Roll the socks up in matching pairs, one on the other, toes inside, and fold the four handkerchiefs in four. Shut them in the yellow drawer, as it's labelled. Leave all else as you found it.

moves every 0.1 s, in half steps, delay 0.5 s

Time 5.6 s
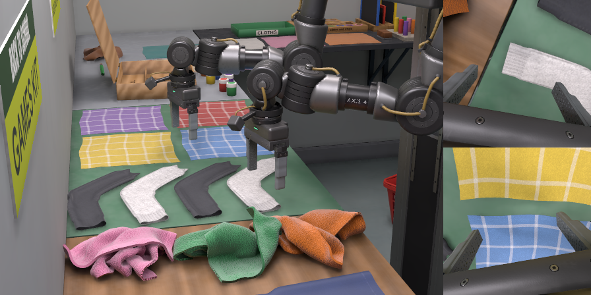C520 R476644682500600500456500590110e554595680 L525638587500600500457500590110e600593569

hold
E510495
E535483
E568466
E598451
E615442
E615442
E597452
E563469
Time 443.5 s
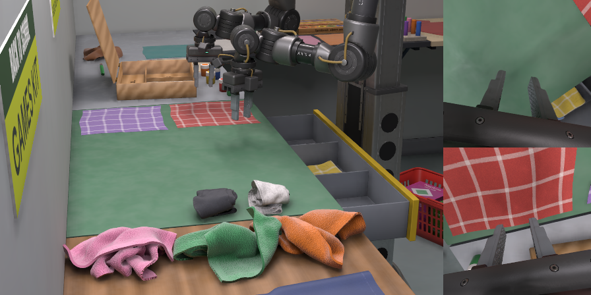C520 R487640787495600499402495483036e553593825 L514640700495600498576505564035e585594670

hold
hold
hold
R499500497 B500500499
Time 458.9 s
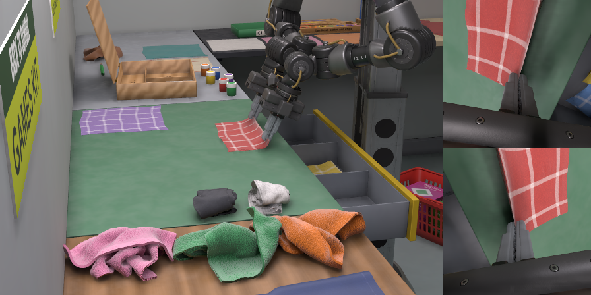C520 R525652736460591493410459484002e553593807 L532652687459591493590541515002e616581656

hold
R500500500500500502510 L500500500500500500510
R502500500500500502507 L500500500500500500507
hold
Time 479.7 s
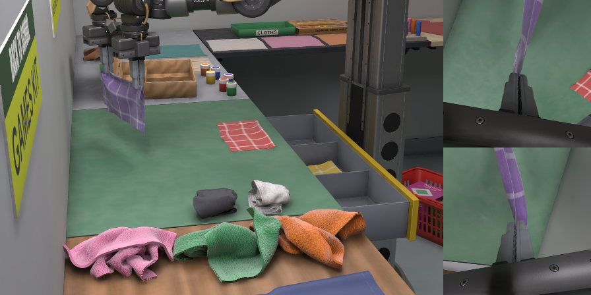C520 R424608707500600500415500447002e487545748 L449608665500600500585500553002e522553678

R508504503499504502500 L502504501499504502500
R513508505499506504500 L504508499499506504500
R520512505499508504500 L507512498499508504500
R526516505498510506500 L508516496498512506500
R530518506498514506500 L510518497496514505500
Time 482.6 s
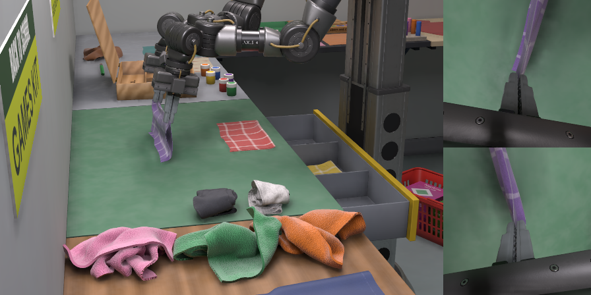C520 R457632714478597494405477477002e518582767 L468632667478597494595523524002e553583681

R532528507499500508500 L532528507497500508500
R531526509497500508500 L530526506497500508500
R529524508497500508500 L527524507497500508500
R527524507497500508500 L529524508497500508500
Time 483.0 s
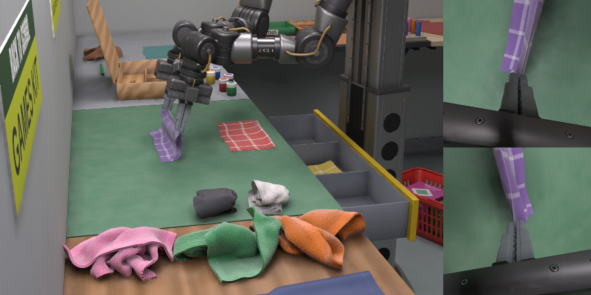C520 R464638716473596493407472477002e525587773 L475638668473596493593528523002e563588683

R528522505499500508500 L528522505499500508500e545510511
R528522505500500506500 L528522505499500508500
R529522508498500506500 L529522508497500508500
R529522508497500508500 L529522508497500508500
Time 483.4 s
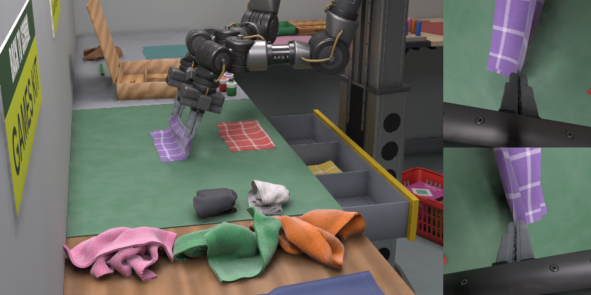C520 R470643717468594492408467477002e533590776 L481643670468594492592533523002e573591687

R526520509497500508500 L527518507497500508500
R523516506497500508500 L523516506500500506500
R516512503 L518512504499500504500
R512508502501500504500 L510510501499500504500
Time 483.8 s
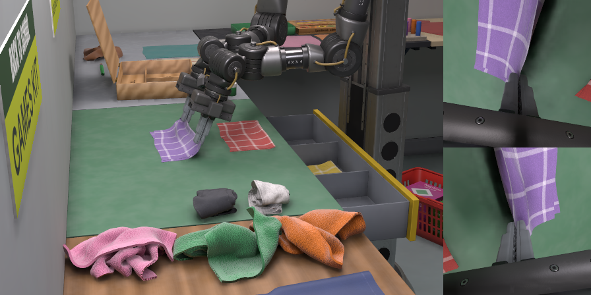C520 R476648719463593491410462477002e540592779 L487648671463593491590538522002e582593690

R504504501
L502502501
hold
hold
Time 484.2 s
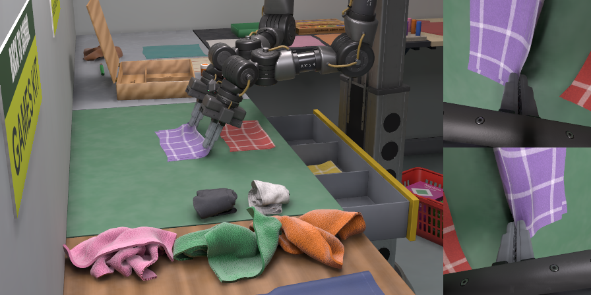C520 R481652720459590489412457478002e547594783 L492652673459590490588543522002e589594694

hold
R500500500500500500510 L500500500500500500510
R502500501500500500506 L500500500500500500507
hold
hold
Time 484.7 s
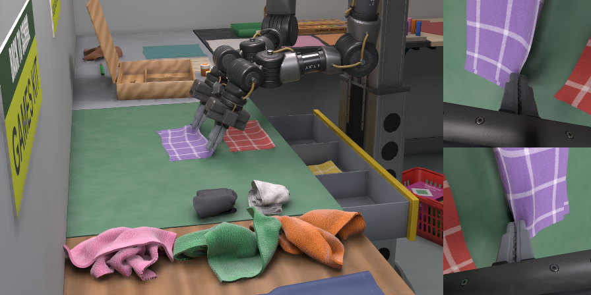C520 R482653721457590489413456478002e549594783 L494653673457590489587544522002e592594695

hold
hold
R500500500500500500508 L500498500500500500506
R502498501 L502498501
R502498501500500500512 L504498501500500500512
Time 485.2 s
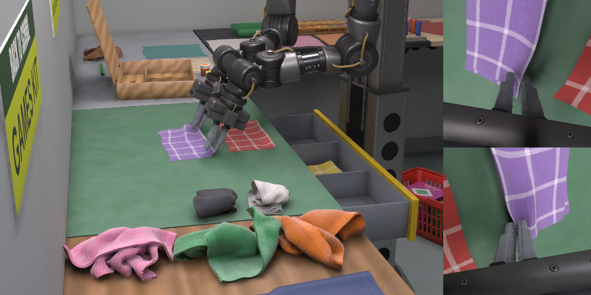C520 R483653721457590489413456478006e549594783 L494653673457590489587544522011e592594695

R504498501 L504498501
R506494502 L504494499
R508486501 L508486501
R512478502500500500504 L512478502500500500504
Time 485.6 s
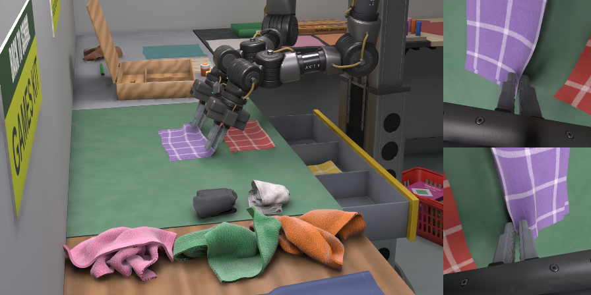C520 R483653721457590489413456478014e549594783 L494653673457590489587544522013e592594695

R516472503 L513472505
R516470503 L513470505
R514470503 L515470505
R509476505501500498503 L518478504501498498506e511502493
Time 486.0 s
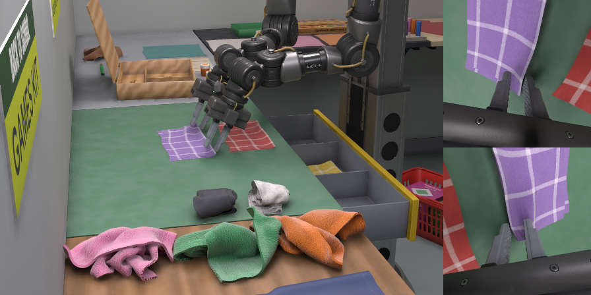C520 R484652721457590489413456478020e549594784 L494652673457590489587544522020e592594695

R504484512 L516486508503494499500e508500496
R501488522501502496500 L518490515503488497504e505500491
R499490534502502494500 L519492519506480496500e498502482
R498492529500502494500e475502519 L515494518506482496500
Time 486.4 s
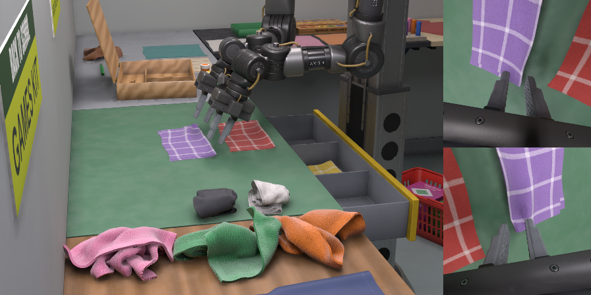C520 R487646722457590489413456478024e548594785 L497646674457590489587544522024e595595693

R499496516e452500528 L508498509
R498498506501500498500e433496534
Re429490535 L500500500
Re435490535
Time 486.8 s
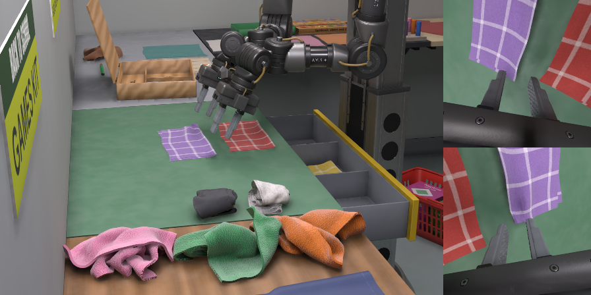C520 R488643725459591490412458479027e545594786 L501643676459590488586543528034e597595691

Re446490534
Re455490533
Re464490532
Re473492531
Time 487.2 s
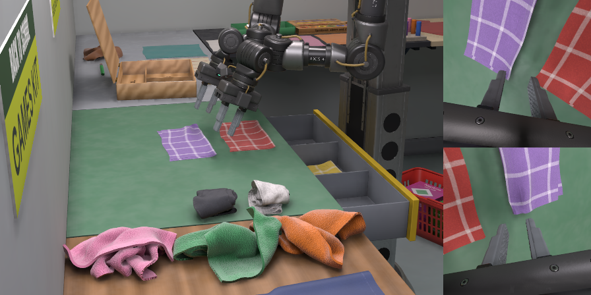C520 R487642728461591490411459479027e537594791 L502643678461591488585541534034e596595689

R500496513499500497503e483494537 L506498508503490499503
R498494537501502492500e499498546 L514496520506476496500
R496492549501502490500 L518494527508468494505
R495492547501502492500 L516496527508470494500
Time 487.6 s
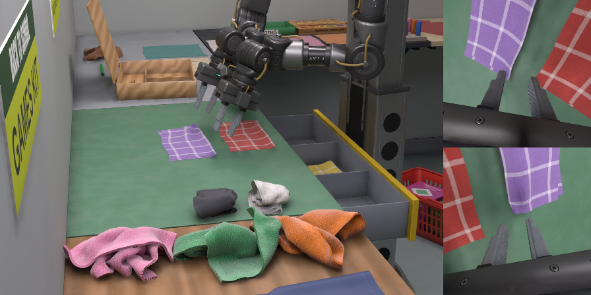C520 R487642728461591491411460479027e525592798 L502642678461591488585541534034e596595689

R495494539501500492500 L511496525508474494500e455494465
R496496537503502492500 L507494523508476496500e445488403
R497498535503502492500 L511496518508474494504e434480365
R495496534502502494500 L516502514509472492500e438474386
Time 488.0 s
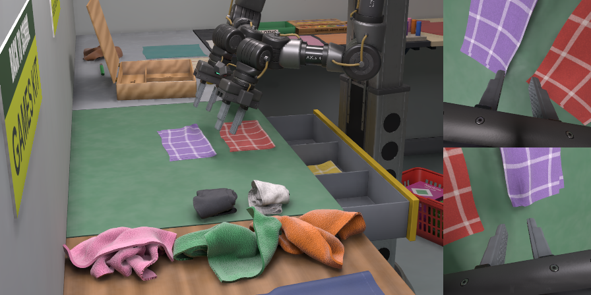C520 R487641733464593492409463480030e520591805 L504642680464592486581538544039e595595687

R497496535502502494500 L518500517509472492500e446474429
R495496540502502494500 L516496522509474492500e455478457
R495498540501502492503 L514496526508474494503e465484473
R496498537501502492500 L513496524508472494500e475490485
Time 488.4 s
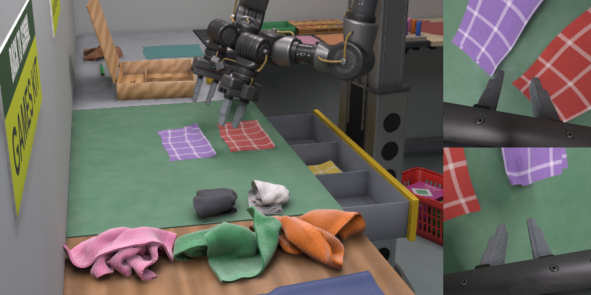C520 R486640741469595493407468480030e525591812 L506640686469594485573534560043e586594677

R497496535502502494500 L511496523508472494500e485492495
R495496534502500494500 L512496521508472494500e491496501
R495498528502500494500 L510498520508478494500e504504506
Le523510506
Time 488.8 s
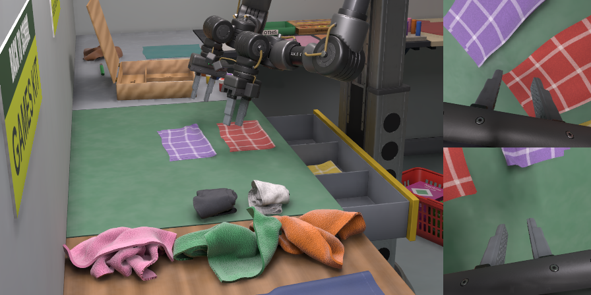C520 R485639748473596494406472481030e527591816 L509641689476596485561527575046e574589660

L501500503501498498503e536514506
R500500500 L501500498500500500500e539512505
Le538512507
Le536510506
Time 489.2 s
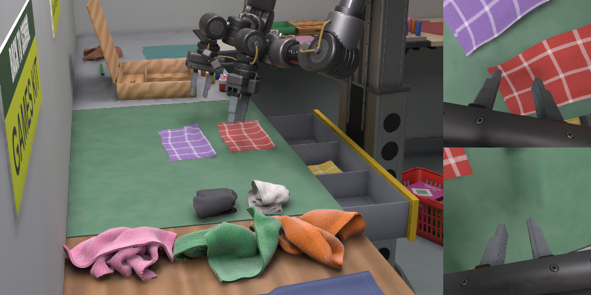C520 R484639755478597495404477481033e532592819 L512640694482597486546521587046e570587658

Le533510507
Le531508509
Le528508510
R499498504 L501500503502496501500e523506512
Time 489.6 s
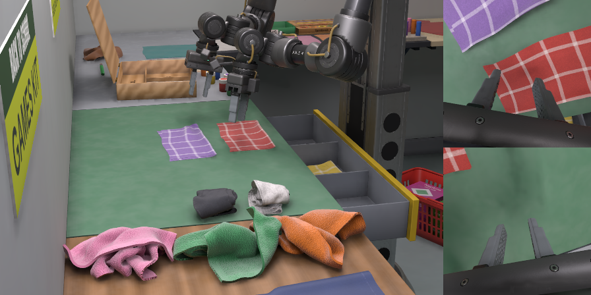C520 R484639757479598495404478481033e533592819 L512640695484598487543519588049e578590659

R499498515501502498500 L504498512504486499500e514506515
R497498527501502496500 L508498520506478496503
R496498530500502494500 L511498523508474494500
R494498530500502494500 L511498523508472494505
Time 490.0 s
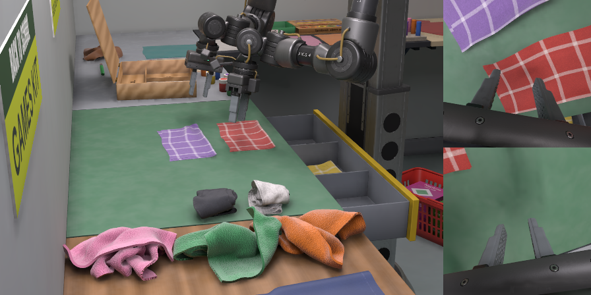C520 R484639757479598495404478481033e533592819 L512640695484598487543519588049e582592661

R498498525502500494500 L510498520508474496500
R497498520501500496503 L508498520506476496500
R495498520501500496500 L508498520506476496500
R497500520501502496500 L509498522508474494505
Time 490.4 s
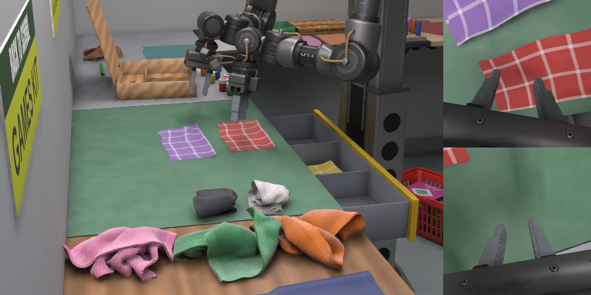C520 R483638760480598496404480482033e534592821 L513640697487598488534516593052e585593664

R497500520 L512498525511468493500
R499500516501500498500 L514498528511464493504
R499500508501500498500 L514498526508468494500
L509498522506474496503
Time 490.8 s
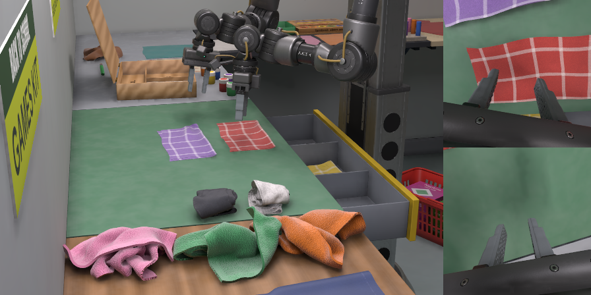C520 R482638765484599496403484482036e536592821 L515639702492599492514509599054e584593668

L506500515506482496500
L504500508503490497500
hold
L499498502500498500500
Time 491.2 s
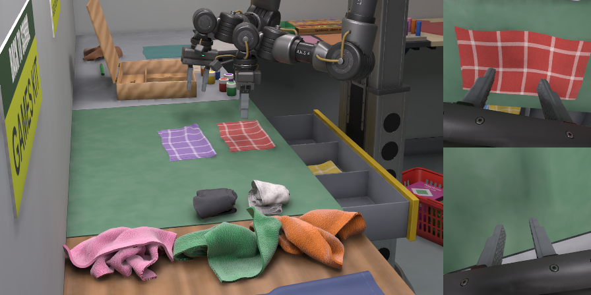C520 R482638769486599497403486483036e537592822 L518639707498600497494503600063e584594672

L500500500
hold
hold
L500506500
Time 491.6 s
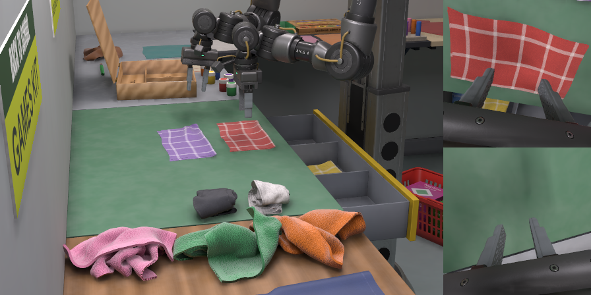C520 R482638769486599497402486483036e537592822 L519639710500600500483500599066e584594674

L501512498
L499522497
L497532497
L499540497
L499542497
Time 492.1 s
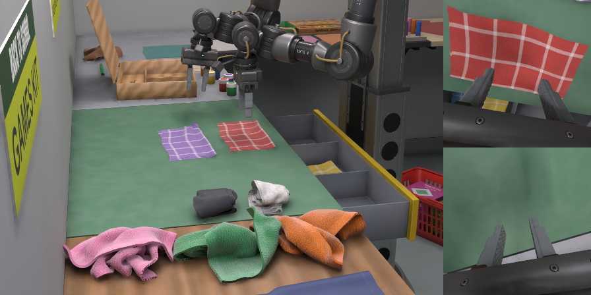C520 R482638769486599497402486483036e537592822 L519639710500600500483500598066e584594674

L499538497
L498532499
L499524497
L500518500
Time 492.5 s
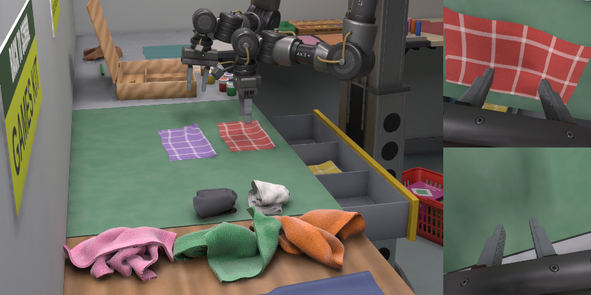C520 R482638769486599497402486483036e537592822 L518644709500600500483500598066e585594677

L500514500
L500510500
L500508500
hold
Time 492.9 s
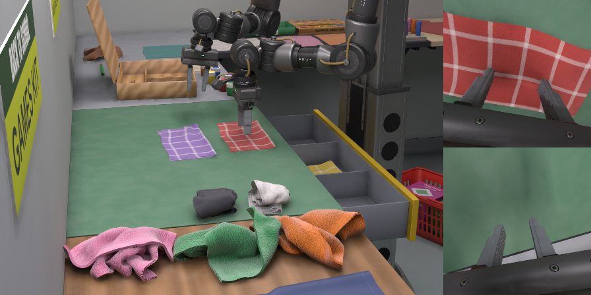C520 R482638769486599497402486483036e537592822 L518652709500600500483500598066e588595682

hold
L501502498
hold
hold
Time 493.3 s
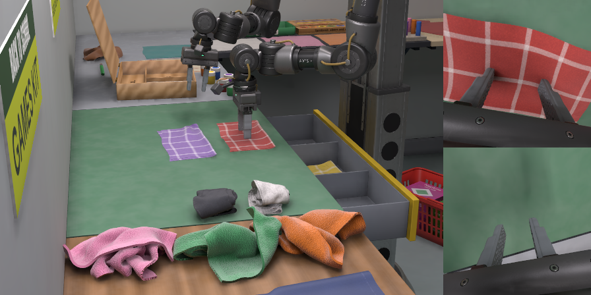C520 R482638769486599497402486483036e537592822 L518654709500600500483500598066e589595684

L500502500500500500496
hold
hold
L501504498
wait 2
L501504498500500500494
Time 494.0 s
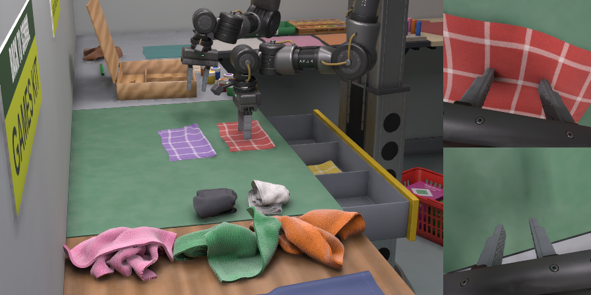C520 R482638769486599497402486483036e537592822 L518655709500600500483500598066e589595685

hold
hold
hold
L500504500500500500495
hold
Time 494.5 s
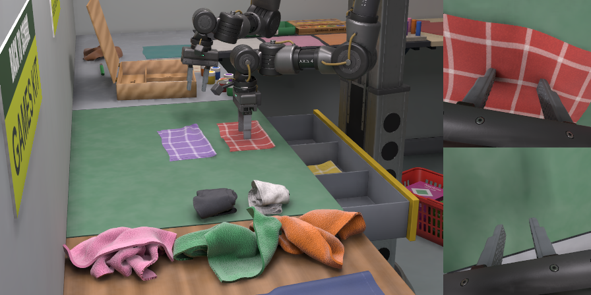C520 R482638769486599497402486483036e537592822 L518655709500600500483500599056e589595685

hold
hold
L501504498500500500494
hold
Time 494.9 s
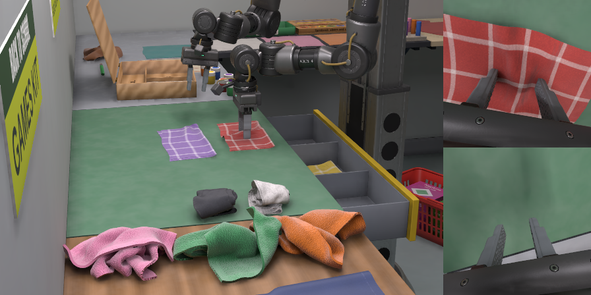C520 R482638769486599497402486483036e537592822 L518655709500600500483500599051e589595685

hold
hold
L502504501500500500494
hold
hold
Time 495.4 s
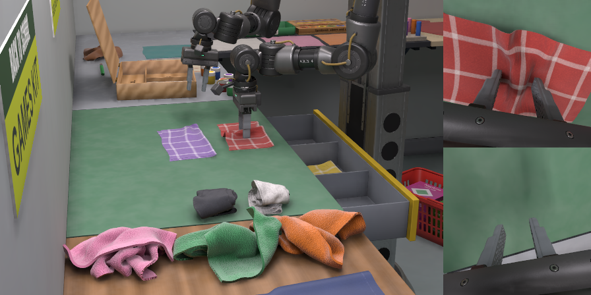C520 R482638769486599497402486483036e537592822 L518655709500600500483500599045e589595685

hold
L501504498500500500495
hold
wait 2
L501504498501500498494
